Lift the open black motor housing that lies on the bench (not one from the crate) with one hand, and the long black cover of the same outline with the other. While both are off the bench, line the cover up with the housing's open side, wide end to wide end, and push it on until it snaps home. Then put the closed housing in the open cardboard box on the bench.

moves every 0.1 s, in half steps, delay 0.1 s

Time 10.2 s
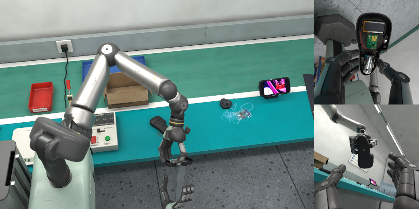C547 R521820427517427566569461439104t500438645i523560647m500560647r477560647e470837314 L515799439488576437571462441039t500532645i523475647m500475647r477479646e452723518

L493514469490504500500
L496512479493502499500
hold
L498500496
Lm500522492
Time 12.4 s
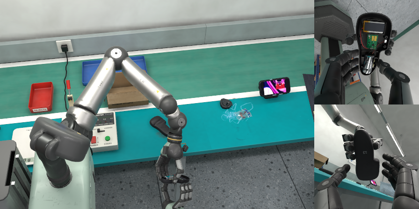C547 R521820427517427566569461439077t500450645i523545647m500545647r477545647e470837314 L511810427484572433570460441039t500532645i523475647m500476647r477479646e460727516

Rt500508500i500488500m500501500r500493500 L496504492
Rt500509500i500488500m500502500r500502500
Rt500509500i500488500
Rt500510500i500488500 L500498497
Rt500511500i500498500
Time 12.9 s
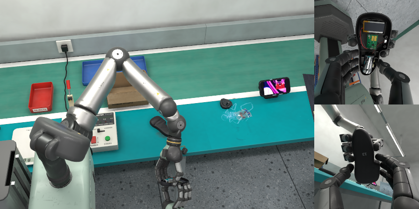C547 R521820427517427566569461439063t500461645i523527647m500542647r477541647e470837314 L511811426485572433570460441039t500532645i523475647m500475647r477478646e461727516

Rt500506499i500496498m500496499r500496499
Rt500518496i500488496m500488499r500487499
Rt500530490i500480493m500481497r500480497
Rt500534488i500479493m500480497r500480497
Rt500535487i500478493m500479497r500478496
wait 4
Lt500482495i500512497m500512497r500509498
Lt500500499i500501500m500501500r500501500
Lt500501500i500499500m500499500r500499500
hold
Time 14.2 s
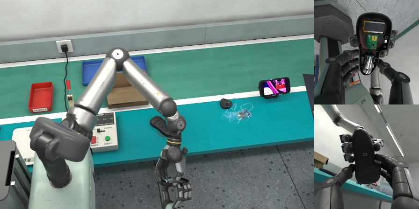C547 R521820427517427566569462439058t500465645i523526646m500540646r477540647e470837314 L511811426485572433570460441042t500534645i523474647m500475647r477478647e461727516

Lt500499500i500499500m500499500r500499500
Lt500501500i500499500r500499500
Lt500504500i500495500m500495500r500495500
Lt500509500i500489499m500488499r500487499
Lt500511500i500488500m500486499r500485500
Lt500511500i500488500m500487500r500485500
Lt500511500i500489500m500489500r500487500
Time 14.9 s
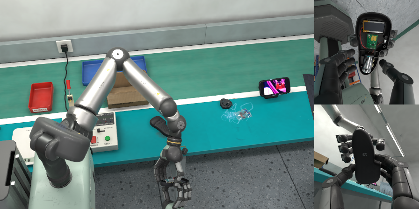C547 R521820427517427566569461439058t500465645i523526646m500540646r477540647e470837314 L511811426485572433570460441067t500544645i523460647m500460647r477462647e461727516

Lt500512500i500489500m500489500r500488500
Li500491500m500491500r500490500
hold
Lt500502500
Lt500499500
L499492504
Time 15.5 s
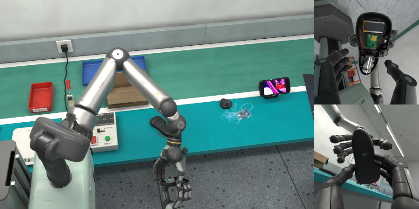C547 R521820427517427566569461439058t500465645i523526646m500540646r477540647e470837314 L511811426485572433570460441089t500555645i523449647m500448647r477448647e461727516

L502480514
L506466528503498502500
L507456541508494506500
L505452555513486513500
L502456570520476520500
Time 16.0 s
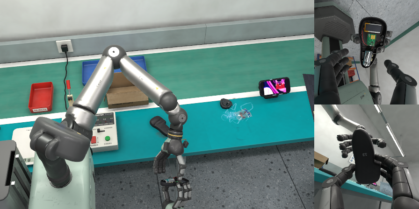C547 R521820427517427566569461439058t500465645i523526646m500540646r477540647e470837314 L513804434485574435573464442088t500554645i523449647m500448647r477448647e455723517

L499464580524468524500
L495472585527466524500e477476497
L494480586528466522500
L494486586528464522500
L494492586530460521500
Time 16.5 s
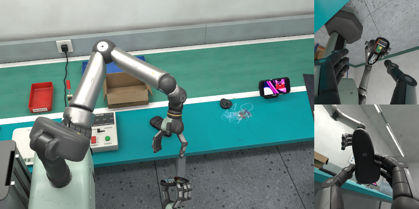C547 R521820427517427566569461439058t500465645i523526646m500540646r477540647e470837315 L512796457487585448592492463088t500554645i523449647m500448647r477448647e447716517

L491500587528458519500
L491506584528458516500
L492512582529456515500
L492518582531454512500
L491524579529452508500
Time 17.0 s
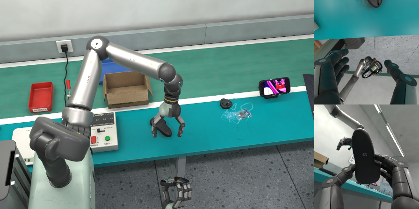C547 R521820427517427566569461439058t500465645i523526646m500540646r477540647e470837315 L511798481490594466599511503088t500554645i523449647m500448647r477448647e443713516

L492530575528452506500e488500503
L492538572528452504500e492504504
L492542565526454502500e491512508
L491542554521458499500
L494538544517464498500
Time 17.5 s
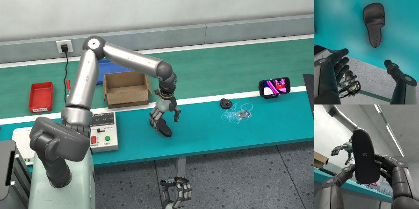C547 R521820427517427566569461439058t500465645i523526646m500540646r477540647e470837314 L509808501497599487587509548088t500554645i523449647m500448647r477448647e439717519

L495532532514472498500
L497524523510482497500
L497516513507488498500
L497508508
L496502502503498500500
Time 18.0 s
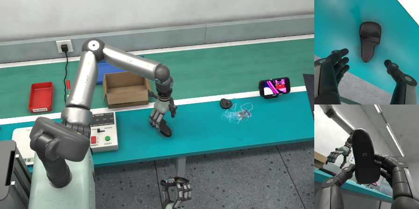C547 R521820427517427566569461439058t500465645i523526646m500540646r477540647e470837314 L509815508501600496576502565088t500554645i523449647m500448647r477448647e438720521

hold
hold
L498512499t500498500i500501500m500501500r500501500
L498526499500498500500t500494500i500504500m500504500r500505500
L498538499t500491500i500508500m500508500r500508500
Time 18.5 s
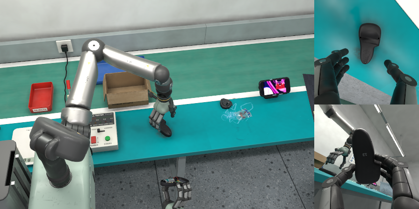C547 R521820427517427566569461439058t500465645i523526646m500540646r477540647e470837314 L508818509501600497576502565087t500553645i523449647m500448647r477448647e439721521

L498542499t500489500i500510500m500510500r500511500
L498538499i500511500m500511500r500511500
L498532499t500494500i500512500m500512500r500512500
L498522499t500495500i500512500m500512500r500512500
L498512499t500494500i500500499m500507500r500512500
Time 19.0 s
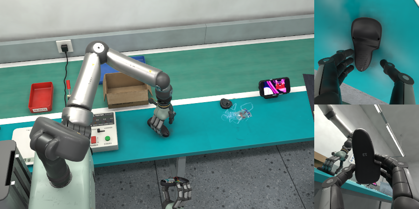C547 R521820427517427566569461439058t500465645i523526646m500540646r477540647e470837314 L508828509500600496575502566062t500542645i523462647m500463647r477464647e441724522

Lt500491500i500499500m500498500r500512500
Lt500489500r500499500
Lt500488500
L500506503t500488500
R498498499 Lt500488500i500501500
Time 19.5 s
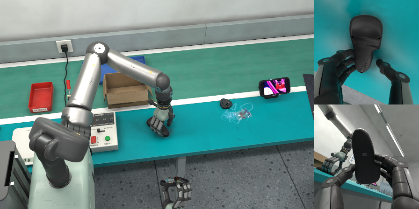C547 R521820427517427566569461439058t500465645i523526646m500540646r477540647e470837315 L508828509500600496575503566051t500529645i523460646m500461647r477466647e442724522

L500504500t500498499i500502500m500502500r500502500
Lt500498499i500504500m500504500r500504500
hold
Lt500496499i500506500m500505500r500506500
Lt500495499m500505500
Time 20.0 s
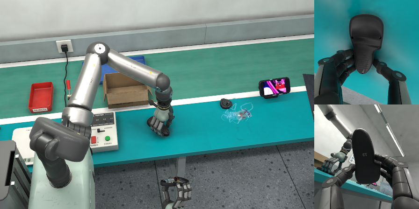C547 R521820427517427566569461439058t500465645i523526646m500540646r477540647e470837314 L508829509500600496575502566043t500523645i523461646m500463647r477467647e442725522

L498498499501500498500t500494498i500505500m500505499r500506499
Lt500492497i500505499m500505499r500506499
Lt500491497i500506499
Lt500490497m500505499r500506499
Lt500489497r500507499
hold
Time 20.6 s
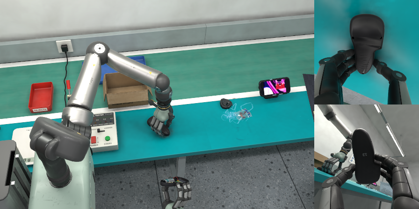C547 R521820427517427566569461439058t500465645i523526646m500540646r477540647e470837314 L508829509501600497575501566040t500523644i523463646m500465646r477469646e441725522

Lt500487496i500507499m500506499
hold
Lt500486495i500508499m500507499r500508498
hold
Lt500484494i500509499m500508499r500509498
hold
Lt500483494i500510499m500509499r500510498
hold
Lt500481493i500511499m500510499r500511498
hold
Lt500480492m500511498r500512498
Lt500479492i500512498r500513498
hold
Lt500478491i500513498m500512498r500513497
hold
Lt500476490i500514498m500513498r500514497
hold
L498494499t500475489i500515498m500514498r500515497
L498480499
L498464496500502500500t500473488i500516497m500515497r500516496
L499446492497510500500
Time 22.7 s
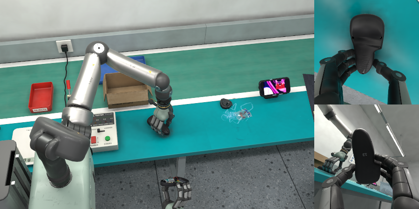C547 R521820427517427566569461439058t500465645i523526646m500540646r477540647e470837314 L508827509501600497575501566040t500522644i523464647m500465647r477469647e441724522

L501436486492520501500t500472487m500516497r500517496
L506436466485534503500
L509442446479548501500t500471486i500517497r500518496
L510450435477550500500t500470485i500518496m500517496r500518495
L511456430476548499500
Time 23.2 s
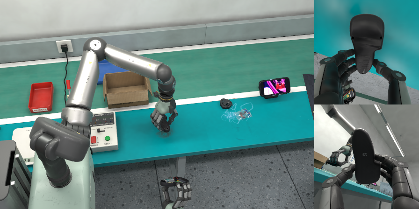C547 R521820427517427566569461439058t500465645i523526646m500540646r477540647e470837314 L510812500497599484591509540039t500522644i523464647m500465647r477469647e440717519

L510460425475548496500t500469485i500519496m500518496r500519495e527486485
L510466422476548494500e527490488
L510468419475546493500
L511470417473546492500
L511474417473544489500
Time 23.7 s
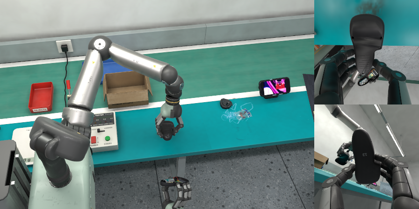C547 R521820427517427566569461439058t500465645i523526646m500540646r477540647e470837315 L513802479489593465599509495039t500522644i523464647m500465647r477469647e446713515

L511476415471542488500
L509478413471542485500
L508482415469542484500
L507488417469540481500
Ri500479494 L507494417470536479500
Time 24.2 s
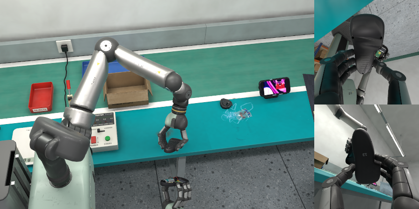C547 R521820427517427566569461439058t500465645i523526646m500540646r477540647e470837315 L516797456482583447589491455039t500522644i523464647m500465647r477469647e453712512

L505500422472532481500e526530505
L502506433475528483500e526532505
L499510449478522486500
L498512460484516488500
L496512472489510491500
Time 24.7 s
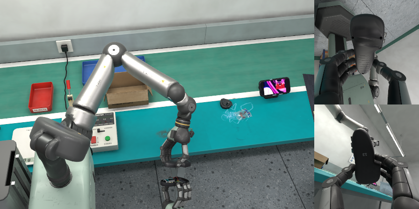C547 R521820427517427566569461439058t500465645i523526647m500540646r477540647e470837314 L517798437477572434569465437039t500522644i523464647m500465647r477469647e460720513

L496510482492506494500
hold
hold
hold
L494510488501500498500
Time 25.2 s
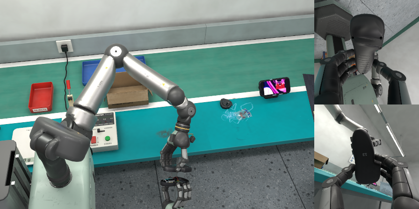C547 R521820427517427566569461439058t500465645i523526647m500540646r477540647e470837314 L516800435477570432567460437039t500522644i523464647m500465647r477469647e461721513

L490520477504500498500
L488522473504500498500
L491520475502500497500
L493518479
L495514484
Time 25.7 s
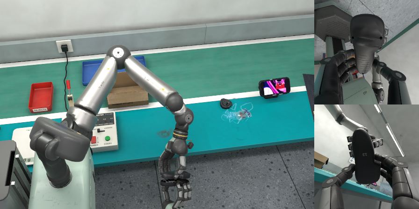C547 R521820427517427566569461439058t500465645i523526647m500540646r477540647e470837314 L514806429478572434566461436039t500522644i523464647m500465647r477469647e463722513

L495510486
L496508489
L496508489
L495510486
L494512485
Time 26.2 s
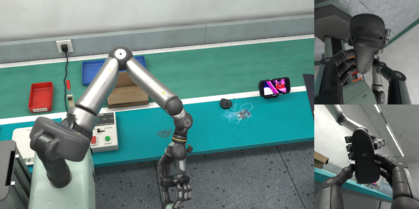C547 R521820426517427566569461439058t500465645i523526647m500540646r477540647e470837314 L514808427479572434566460436039t500522644i523464646m500465647r477469647e465723512

L494514485
hold
hold
L496506492
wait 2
L498500496
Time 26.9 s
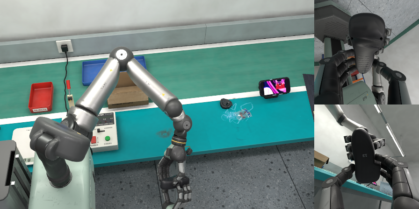C547 R521821426517427566569461439058t500465644i523525646m500540646r477540647e469837314 L513810426479572434566461436039t500522644i523464646m500465647r477469647e465724512

L499496502t500471486m500519496r500520494
L499494504
L499492504
L500492503
L500494503
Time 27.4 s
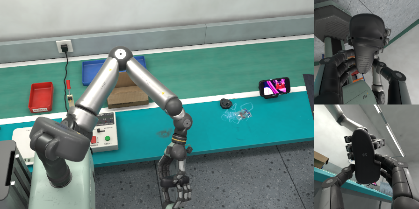C547 R521820427517426566569462439058t500465644i523526647m500540646r477540647e470837315 L514808427479572434566460436039t500522644i523464646m500465647r477469647e464723512

hold
hold
hold
L500494503
L501490506
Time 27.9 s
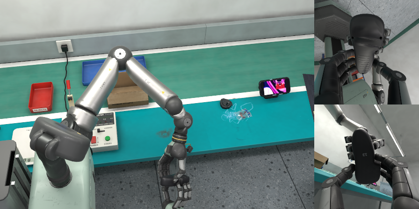C547 R521820427517427566569462439058t500465644i523526647m500540646r477540646e470837315 L514807428478572434566460436039t500522644i523464646m500465647r477469646e464723512

hold
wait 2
R498498499
hold
hold
R498500496
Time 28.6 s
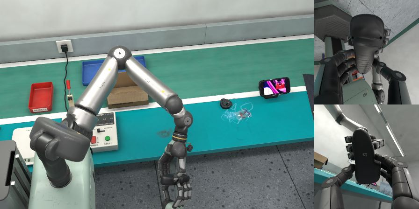C547 R521819427518427566569462439058t500465644i523526647m500540647r477540646e470837315 L514807428478571433566460436039t500522644i523464647m500465647r477469646e464723513

R498498499
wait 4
Rt500518496i500489497m500489499r500489499
Rt500499500i500499500m500499500r500499500
Ri500501500m500501500r500501500
hold
Rt500501500i500501500m500501500r500501500
Rt500500499i500501500m500501500r500501500
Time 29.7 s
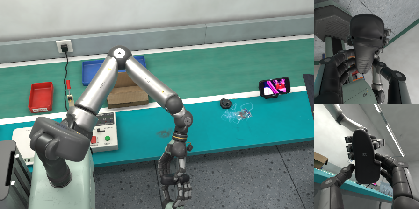C547 R521819427517427566569462439062t500462645i523528647m500542647r477542647e470837315 L514807429478572434566460436039t500522644i523464647m500465647r477469646e464722512

Rt500496500i500505500m500505500r500505500
Rt500491500i500512499m500509500r500509500
Rt500488500i500517499m500510500r500510500
Rt500488500i500519499m500510500r500510500
Rm500506500r500506500
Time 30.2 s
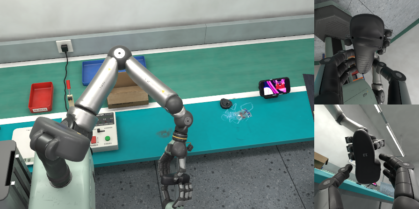C547 R521819427517427566569461439083t500452645i523544647m500553647r477552647e470837315 L514807429478572434566460436039t500522644i523464646m500465647r477469646e464722512

Ri500507500m500502500r500502500
Rm500499500r500499500
Rm500498500r500498500
Rm500497500r500497500 L499490504
Rm500497500 L502476517
Rr500498500 L504464534503500500500
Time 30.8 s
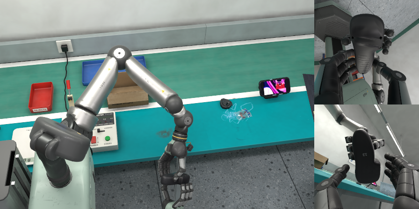C547 R521819427517427566569461439088t500448645i523551647m500553647r477552647e470837315 L514805430478572434566461436039t500522644i523464646m500465647r477469646e462722513

L503452548507500498500
L494450566511500496500
L479456582515500494500t500471487i500520495
L466464595516498495500
L461472599516498495500e439476506
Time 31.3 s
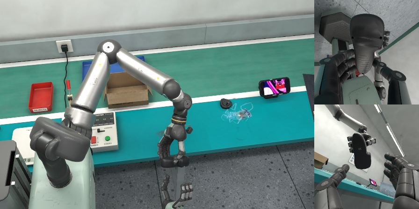C547 R521819427517427566569461439087t500447645i523551647m500552647r477551647e470837315 L513794448482578440565464433039t500522644i523464646m500465647r477469646e449713514

L458476599516500495500
L457480598516500495500
L457482598516498495500
L455484597516498495500
L454486601516500495500
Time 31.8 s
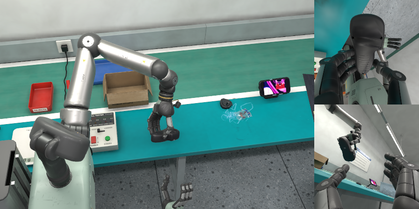C547 R521819427517427566569461439087t500447645i523551647m500552647r477551647e470837315 L502789475487586451565470430039t500522644i523464646m500466647r477470646e431708515

L453486600516500495500
L454488598516498495500e459482488
L453488600518498494500
L453490600516498495500
L451490602516498495500
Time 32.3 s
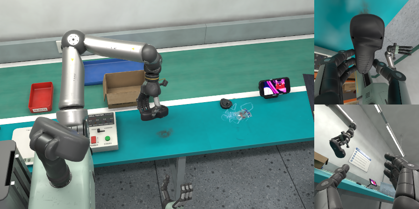C547 R521819427517427566569461439087t500447645i523551647m500552647r477551647e470837315 L490786503494592462565475428039t500522644i523464646m500466647r477470646e419703512

L451494602516500495500
L450494600516500495500
L451496599515498494500
L451498599515498494500
L450500600515498494500
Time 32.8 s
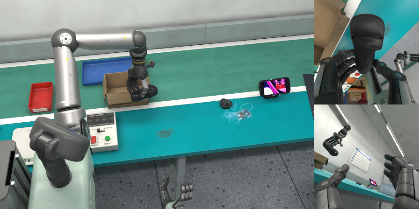C547 R521819427517427566569461439087t500447645i523551647m500552647r477551647e470837315 L477786531500596474564480426039t500522644i523464646m500466647r477470646e413700509

L453500600515498494500
L456502592515498494500
L458506584514498495500
L466508570511498496500
L474506553508498496500e499516514
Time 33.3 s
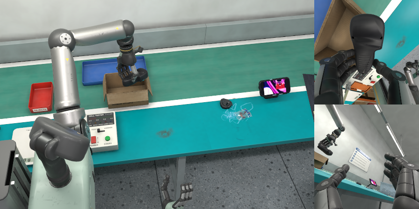C547 R521819427517427566569461439087t500447645i523551647m500552647r477551647e470837315 L466787556505599485565485426039t500522644i523464646m500466647r477470646e412701509

L481504538507500498500
L486504525506500499500
L492502514
hold
hold
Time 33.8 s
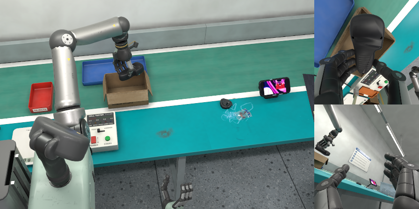C547 R521819427517427566569461439087t500447645i523551647m500552647r477551647e470837315 L462789565507599489565487425039t500522644i523464646m500466647r477470646e412703511

hold
hold
L498496496501500498500
hold
hold
hold
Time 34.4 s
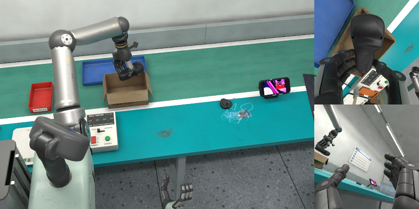C547 R521819427517427566569461439087t500447645i523551647m500552647r477551647e470837315 L462789564507599489565487425039t500522644i523464646m500466647r477470646e411703511

L498508493500498500500
L494522488497496500500
L496542489
L498558493
L498570496
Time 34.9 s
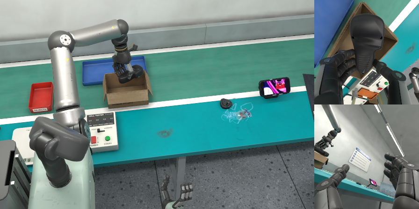C547 R521819427517427566569461439087t500447645i523551647m500552647r477551647e470837315 L462794563507599488566486426039t500522644i523464646m500466647r477470646e409705513

L497574498
L497572498
L500566497
L500554497
L497540498
